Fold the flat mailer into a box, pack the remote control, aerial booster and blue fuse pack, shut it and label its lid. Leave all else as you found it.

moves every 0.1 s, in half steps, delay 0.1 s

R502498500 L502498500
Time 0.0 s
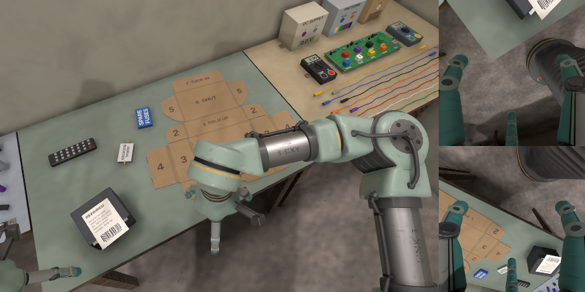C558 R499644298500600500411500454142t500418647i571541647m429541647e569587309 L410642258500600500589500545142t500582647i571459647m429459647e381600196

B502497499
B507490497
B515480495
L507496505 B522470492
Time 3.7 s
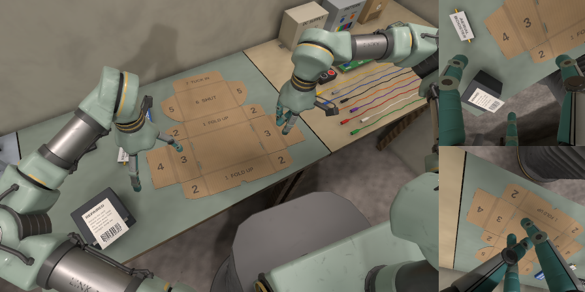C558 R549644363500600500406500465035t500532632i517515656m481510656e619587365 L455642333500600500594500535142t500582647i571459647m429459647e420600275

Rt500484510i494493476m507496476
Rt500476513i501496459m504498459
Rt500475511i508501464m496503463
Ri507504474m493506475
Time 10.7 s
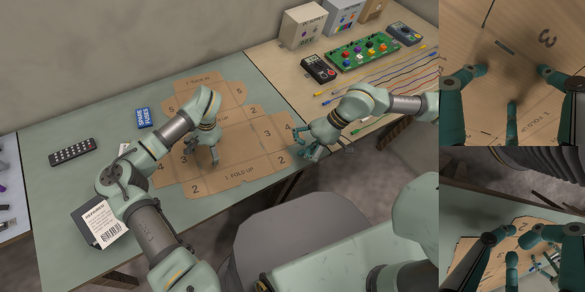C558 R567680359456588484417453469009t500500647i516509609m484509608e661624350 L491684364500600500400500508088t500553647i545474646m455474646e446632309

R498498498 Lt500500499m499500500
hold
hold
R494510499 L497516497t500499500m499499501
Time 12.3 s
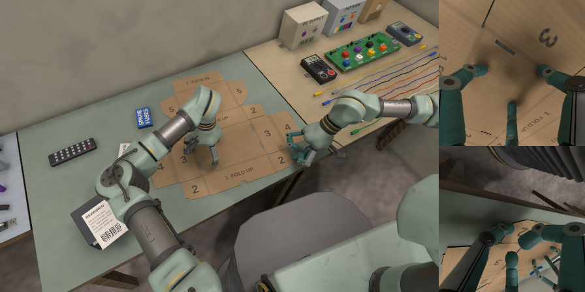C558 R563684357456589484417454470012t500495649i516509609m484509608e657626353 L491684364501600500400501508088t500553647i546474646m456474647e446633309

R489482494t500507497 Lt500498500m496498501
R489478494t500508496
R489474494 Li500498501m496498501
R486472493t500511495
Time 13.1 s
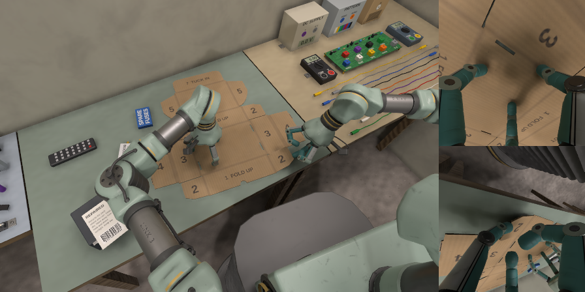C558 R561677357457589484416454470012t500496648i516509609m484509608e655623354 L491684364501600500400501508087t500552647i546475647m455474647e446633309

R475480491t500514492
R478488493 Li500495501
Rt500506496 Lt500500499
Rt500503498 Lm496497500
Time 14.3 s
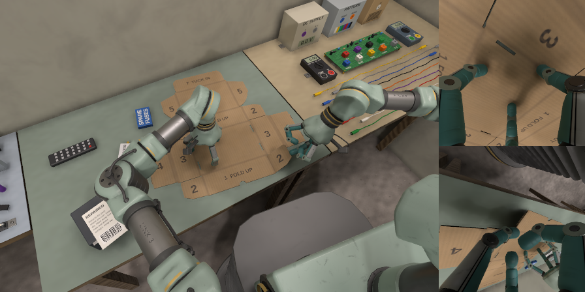C558 R561675356456588484417453470010t500502645i516509609m484509608e656622354 L491684364501600500400501508089t500552647i545475646m453473647e446633309

R526514507t500497502
R522524505t500501499 Li500494501
R517534504 Lt500501500m499500501
R511538504 Li500493501
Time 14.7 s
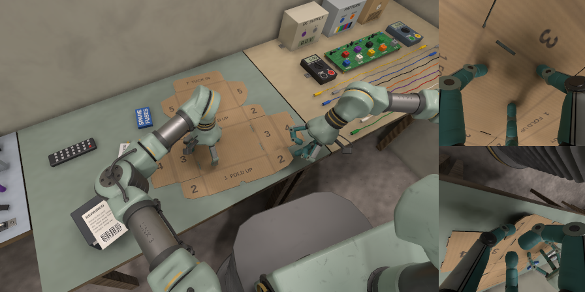C558 R564678357455588484417453470009t500500647i516509609m484509608e659623352 L491684364501600500400501508089t500552647i545475646m453473646e446632309

R504538501 Lm500500501
R495534497 Lt500501500
R486530491
R479520486 Lm500501501
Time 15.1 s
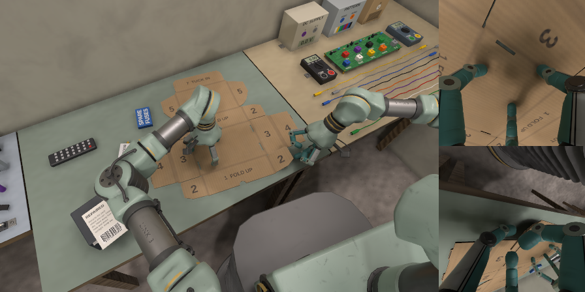C558 R565683357455588484417453470009t500500647i516509609m484509608e659625351 L491684364501600500400501509089t500552647i545474646m454473647e446632309

R473512481
R468504476
R461500470e466504522 Lt500501500i500492501
R455498465 Lm501501500
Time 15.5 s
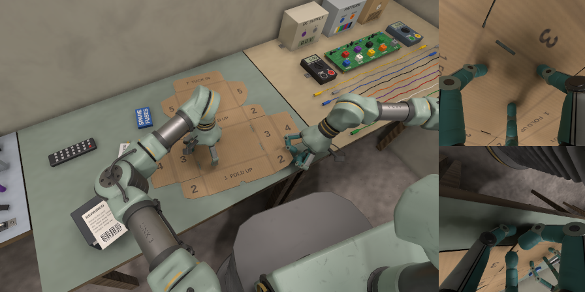C558 R561685355456588484417453470009t500500647i516509609m484509608e657628353 L491684364501600500400501509089t500552647i546474646m454473647e446633309

R453498463
R456498467
R463498473
R471498482 Lm501502501
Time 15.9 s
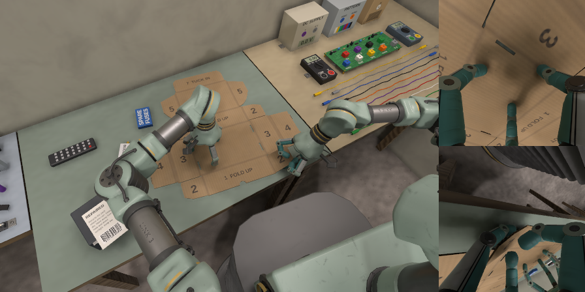C558 R553685349456588484417453470009t500500647i516509609m484509608e649629357 L491684364501600500400501509089t500552646i546474646m454473646e446633309

R477498487 Lm502502501
R480498492498500498500t500501500
R482494494496500499500 Li500491502
R487490499493500497500
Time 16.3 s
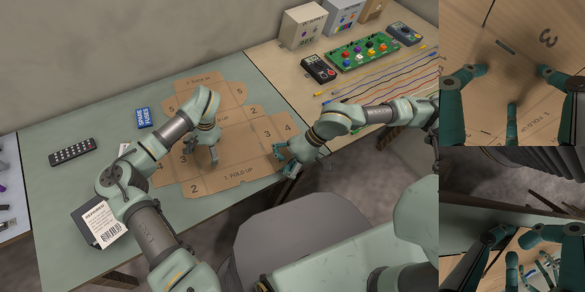C558 R550685347456588483417453471010t500499647i516509609m484509608e646630358 L491684364501600500400501509089t500553646i546474646m454473647e446633309

R490486500489500496500t500502499 Lm502502501
R491480504487500495500t500504498
R492474508482500494500
R491468514475500491500t500506497 Lt500499500i500491501
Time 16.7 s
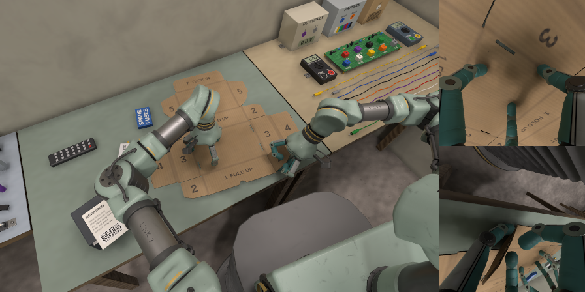C558 R549683348458588478415453474011t500497648i516509609m484509608e644629360 L491684364501600500400501509090t500553647i546474647m454473647e446632309

R488460521467500489500
R486456530460500486500t500507496 Lm502503500
R483454534454500486500t500508496 Li500490500m503503500
R482458539451500484500t500509495
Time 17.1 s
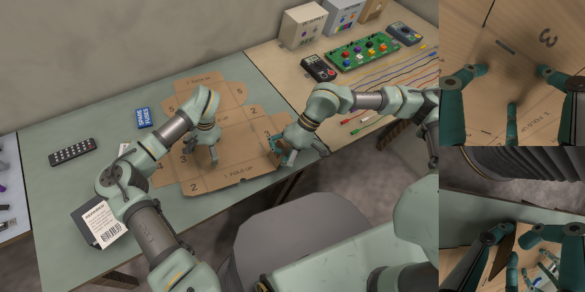C558 R549679350464586464412455481012t500496649i516509609m484509608e640627362 L491684364501600500400501509089t500552647i546474647m454473647e446632309

R482464539451500484500t500511494
R480470537451500484500
R480476537451500484500t500513493
R479480542451502484500t500514492 Li499495501
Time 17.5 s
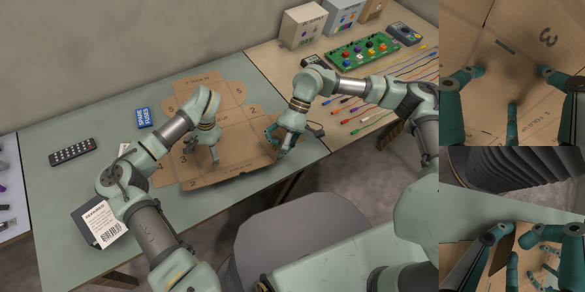C558 R547674356473575439408461494013t500495649i516509609m483510609e628625366 L491684364501600500400501509091t500553646i546470646m454474646e446633309

R477484546451502484500 Li499496501
R476488550456502487500t500515491 Li499497501
R476492550462502488500t500516490 Li499498501
R479494542472502492500t500516490m501499499 Lm504501500
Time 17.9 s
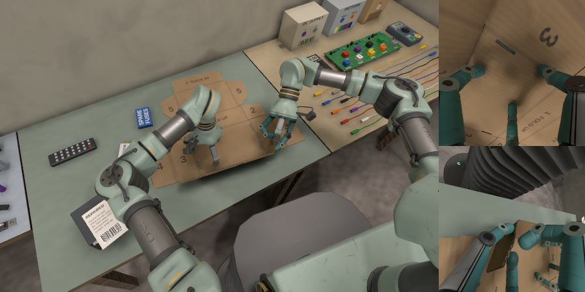C558 R544672362479560423405469503012t500496648i516509609m483510609e614625369 L491684364501600500400501509091t500553647i546470646m454475646e446633309

Rt500516490 Li499499501
R487494513t500516490 Lm504500501
R491494504t500517490m502498498 Li499500502
Rt500517489 Lm504499501
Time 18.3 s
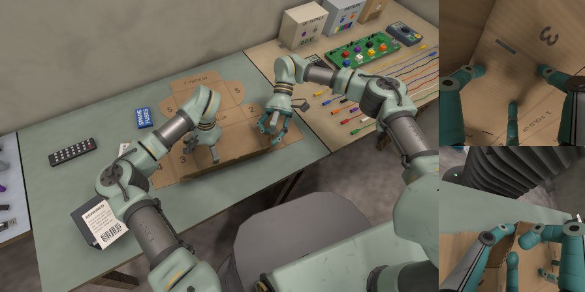C558 R543672365480554418404472505012t500497648i516509609m483511609e608625369 L491684364501600500400501508090t500553646i546471646m454476646e446633309

Rt500518489 Li499500502m504498501
R494494499m502497498 Li499500501
R499494494509500504500t500519488 Li499501501m504497500
R504494491518500508500
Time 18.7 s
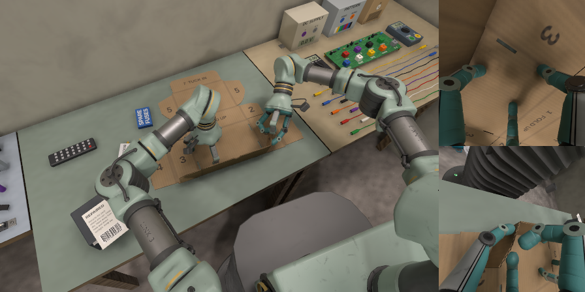C558 R543672365480554418404472505012t500497648i516509609m483511609e607625369 L491684364501600500400501508089t500552647i546472647m455476647e446633309

R515494482531502512500t500519488m502497498 Lm504496500
R522496479540502516500
R526496478545502519500t500517489 Li499502501m502496501
R527496482548502520500
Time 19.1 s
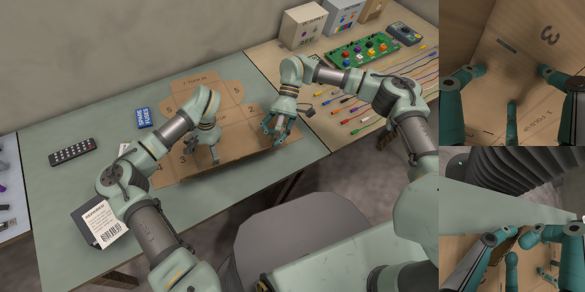C558 R546673363477565428406467500011t500504645i516509609m484509607e616624368 L491684364501600500400501508088t500553646i545472646m456474646e446633309

R526498490549502520500m501499500 Lm501497501
R526502496549502520500t500508494 Li499503502
R525504503545500517500t500504496m500500501 Lm500497501
R521504503538500514500t500501498
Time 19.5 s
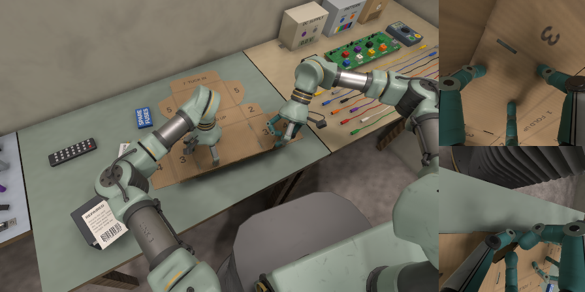C558 R550674362470579447410458490017t500513639i516509609m485508607e631623366 L491684364501600500400501508088t500552646i545472646m456474647e446633309

R515504505534500513500t500499500m499501502 Li500504501
R509502504531500512500t500498500 Li500504501m500497500
R497498507529500512500t500498501
R488494509531500512500t500501500m499501501 Li500504501m499497500
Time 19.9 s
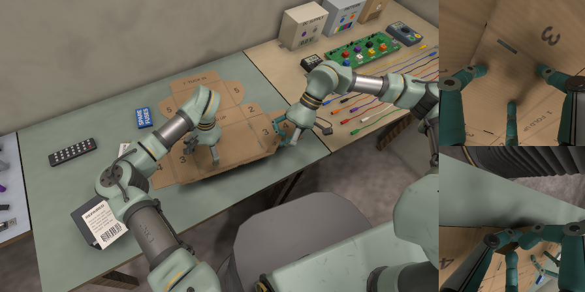C558 R553675363463586464413454481016t500511639i516509609m484509608e641622362 L491684364501600500400501507088t500552646i545473647m456474647e446633309

R474492514533500511500t500499502
R463492516536500513500t500498502 Li501504501m499497501
R446494516531500510500t500496503 Li501505501m499497501
R431496511522500507500t500495504 Lm499497501
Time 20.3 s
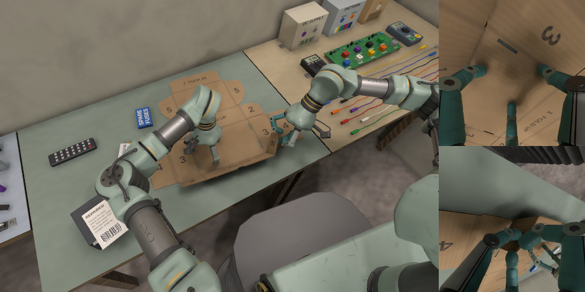C558 R548674366458588479416453473014t500508642i516509609m484510609e641622362 L491684364501600500400501508088t500553646i545473647m455474647e447633309

R422504501t500494504
R420510489t500493504m500500499e429510522
R427520475t500493503e436514518 L497518495m498497500
R437526465t500496502e446514514 Li501505501
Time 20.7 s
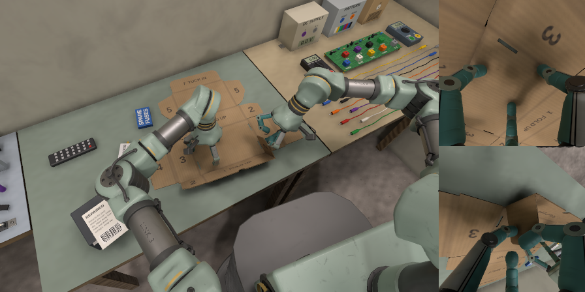C558 R536675366456588484417453470009t500500647i517509609m484510608e631623365 L491684364501600500400501507088t500553646i545473647m455474647e447633309

R452528461t500499500i500500499
R466524465t500501499
R478516474t500502499
Lm497497501
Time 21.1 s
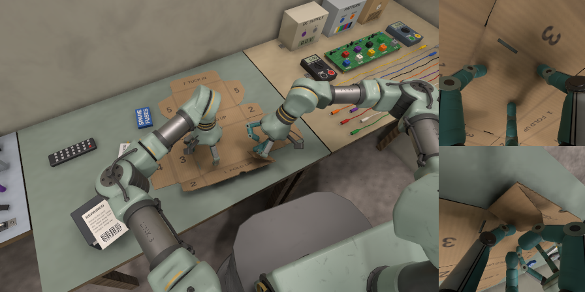C558 R530679361456588484417453470010t500499647i517509608m484510608e626626367 L491684364501600500400501507088t500553646i545473646m455474646e447633310

Li502506501
hold
hold
hold
hold
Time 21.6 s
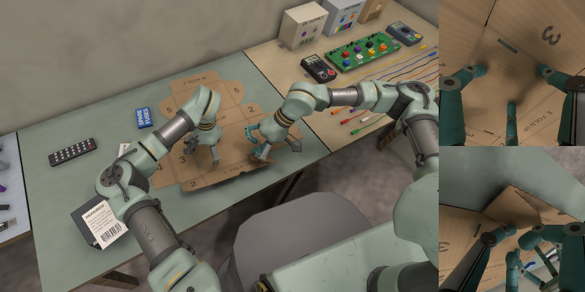C558 R529680360456588484417453470009t500500646i517509608m484510608e625626367 L491684364501600500400501507088t500553646i545473647m455474647e447633309

Lt500499501m496497501
R500500500
hold
Lt500499500
hold
Li503507501m495498500
Rt500499501
R500496500
R506488507
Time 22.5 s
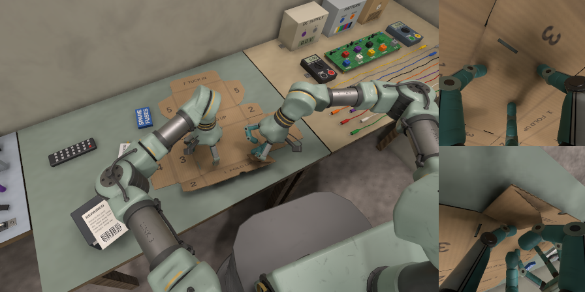C558 R529680360456588484417453470010t500501646i517509608m484510608e625626367 L491684364501600500400501507089t500553647i545473647m455473647e447633309

R514476515 Lm496498500
R530466526t500499500
R546460531
R562466529 Lm497499500
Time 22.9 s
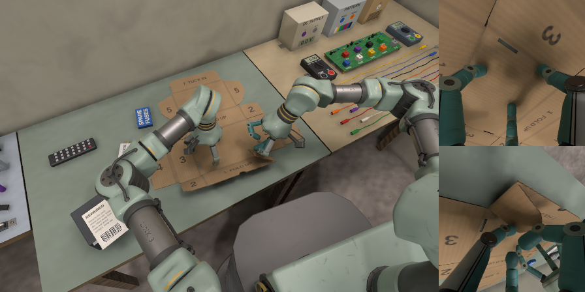C558 R533676364456588484417453470009t500500647i517509608m484510608e629624366 L491684364501600500400501507090t500553647i545473647m453473647e447633310

R569476526
R568486520 Lt500498499m498499500
R559492518 Lm498500500
R546498525t500501500
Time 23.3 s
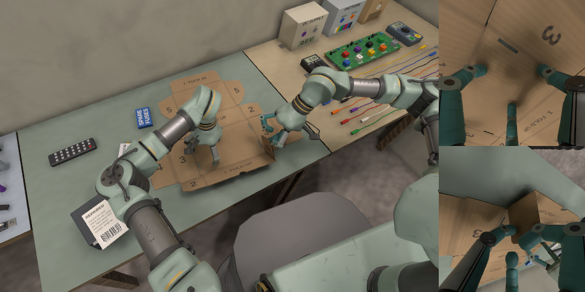C558 R544673367456588484417453470010t500499647i517509608m484510608e638621363 L492684364501600500400501508089t500551646i545474646m453473646e447633310

R532502534 Lt500501500i504507501m499499500
R518506545
R506508554 Lt500501501i504506501m500499501
R495512571
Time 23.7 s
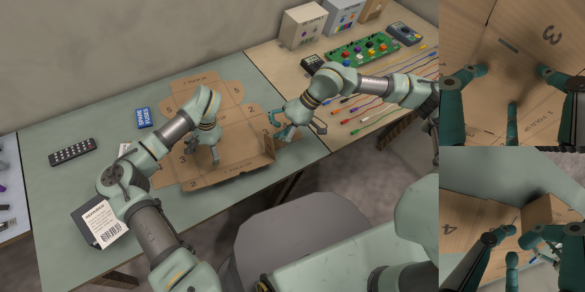C558 R548674373456588484417453470009t500500647i517509608m484510608e641621362 L492684364501600500400501508089t500551646i545474646m453474646e447633310

R489516589500498500500
R483520610 Lm500499501
R483524627 Lt500502500m501500500
R483526635502498500500
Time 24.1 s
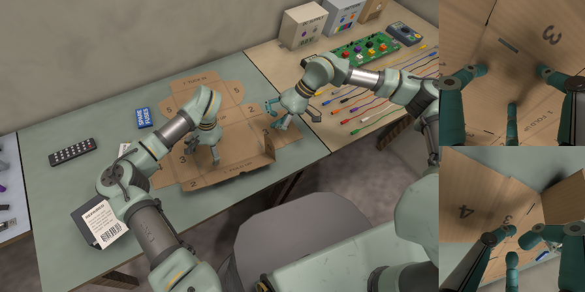C558 R547677387456588483417453470009t500500647i517509608m484510608e636622364 L492684364501600500400501507089t500551647i545474647m453473647e447633310

R482524633
R485522618502498500500 Li504505501
R487518597 Lt500503501m502500501
R490512574
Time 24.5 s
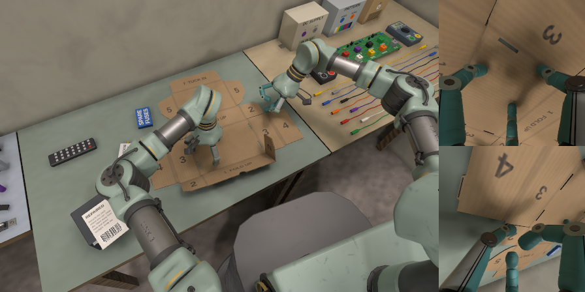C558 R544681409456588482418453469009t500500647i517509608m484510608e618623368 L492684364501600500400501507089t500551647i545474647m453473646e447633310

R493508553
R494510538502500500500 Lt500503500
R492514528 Li504504501m502500500
R489518517 Lt500503500
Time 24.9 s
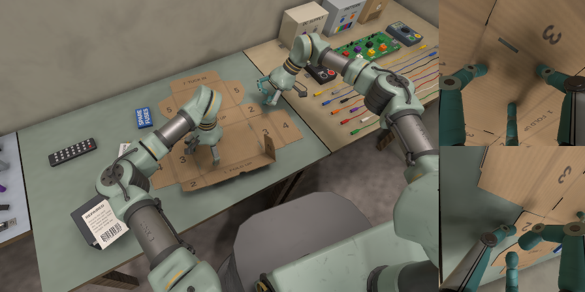C558 R543683417456588482418453468009t500500647i517509608m484510608e609623369 L492684364501600500400501507090t500553647i546474647m454473647e447633310

R487522507 Lm503500500
R483516496
R477508491 Lt500502500
R479502488t500499500
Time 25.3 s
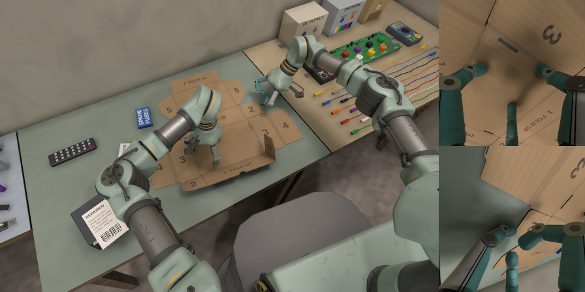C558 R542686418456588483418453468010t500501646i517509608m484510608e606624369 L492684364501600500400501507090t500553647i546474647m454473647e447633310

R483500489
R488498492t500498501
R488494492t500498501
R490492492 Li503503501m503500500
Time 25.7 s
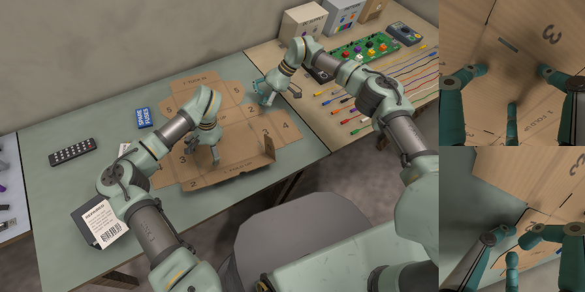C558 R540686417456588483418453468009t500500646i517509608m484510608e605624369 L492684364501600500400501507090t500553647i546475647m454474647e447633310

R490488492 Lm504500500
R490486492t500501500 Lt500501500
R490482492
R490478492t500504498 Lt500501500
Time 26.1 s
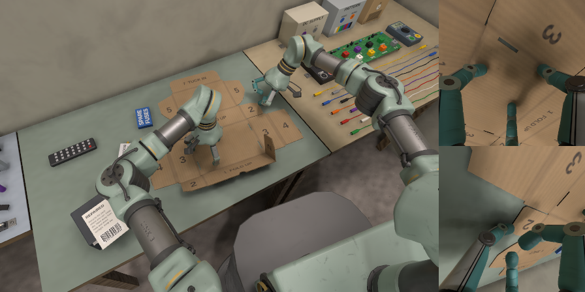C558 R539684417457588483418453468012t500496649i517509608m484510608e605624369 L492684364501600500400501507089t500553647i546474646m455473646e447633310

R490474492t500506497 Lm503501501
R488472490t500507497
R483470489t500508496
R481468488t500509496 Lt500500499i502503501
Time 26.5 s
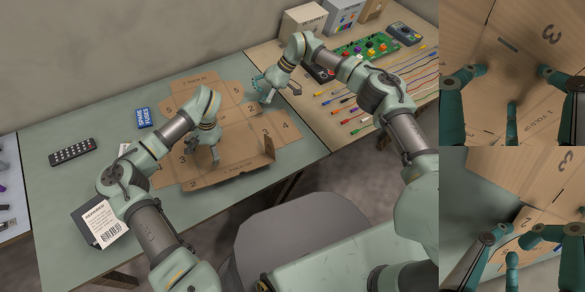C558 R539681417457589483417454468012t500496649i517509608m484510608e605621369 L492684364501600500400501507089t500554647i546474646m455474647e447633309

R477468487t500509495 Lt500499500i502502501
R477472487t500508495
R479478486t500507495 Li500502501
Li500501501m501499500
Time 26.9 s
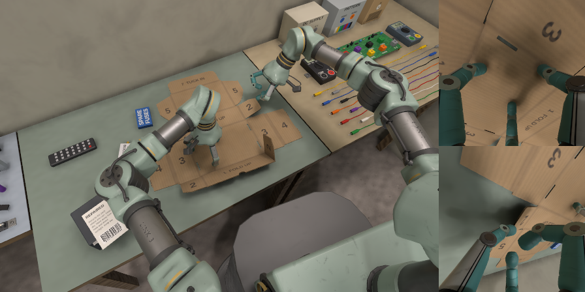C558 R537676416457589483417454468010t500501646i517509608m484510608e605619370 L491684364501600500400501508089t500553646i547475646m456475647e446633309

Rt500504498 Li499501501m500499500
Rt500503499
Rt500501500 Lt500499500
Rt500499501 Li498501502m499499501
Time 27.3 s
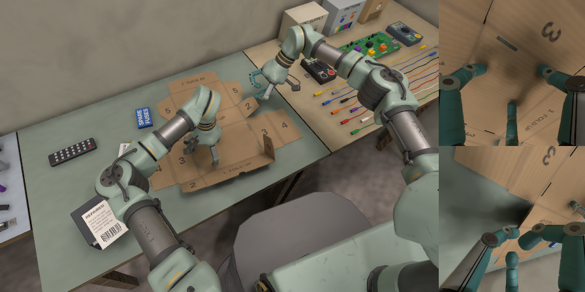C558 R536675416456588483418453468014t500507642i517509608m484510608e604619370 L491684364501600500400501508089t500553646i547474646m456475646e446633309

Rt500497502
R497500495t500496503 Lm499498501
R505498497t500495504
R515496501t500495504 Li498500501
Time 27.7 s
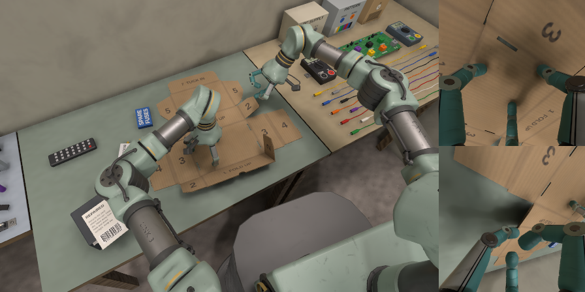C558 R536675416456588483418453468012t500504644i517509608m484510608e604618370 L491684364501600500400501508088t500552646i547474647m456475647e446633309

R524498505t500495504 Lm499498501
R528502508t500497502 Li497500501
R529510510t500499500 Lm498498501
R524522507
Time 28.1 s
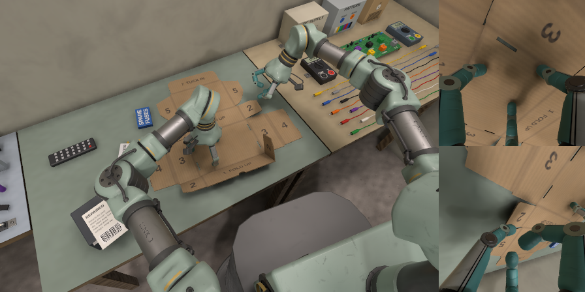C558 R539675417456588483418453468010t500499648i517509608m484510608e606619370 L491684364501600500400501508088t500552646i546474647m455474647e446633309

R520532506 Lt500501501
R513538503
R506540501
R497536497 Lm498498500
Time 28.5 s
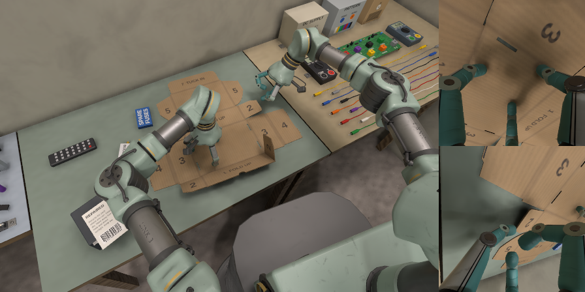C558 R542681418456588483418453468009t500500647i517509608m484510608e607622369 L491684364501600500400501508088t500552647i546474647m455474647e446633309

R487530495 Lt500501500i497501501
R478522495
R470514494 Lm498497500
R462506494 Li496501500
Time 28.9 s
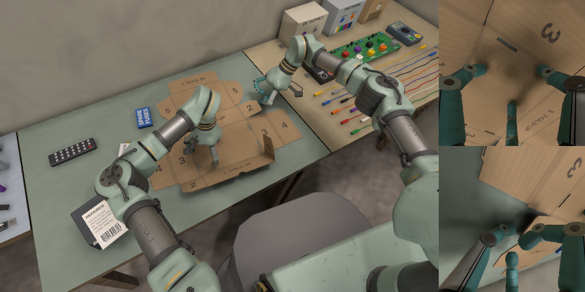C558 R540685417456588483418453468009t500500647i517509608m484510608e605624369 L491684364501600500400501508088t500552647i546474647m455474647e446632309

R454502494
R447500493
R441498495 Lt500502500m497497501
R443498494
